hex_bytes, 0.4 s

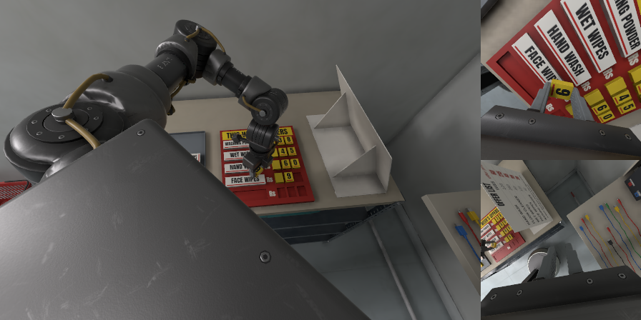R 596 250 152, 3 96 29, 96 6 -28, 20. L 60 645 367, -1 100 0, 68 0 73, 39. Base. Head 44 58. Camera 720, 0 85 53, 100 0 0

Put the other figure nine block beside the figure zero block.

800800800800800800D115DF9D880080C802477B81800800800800800
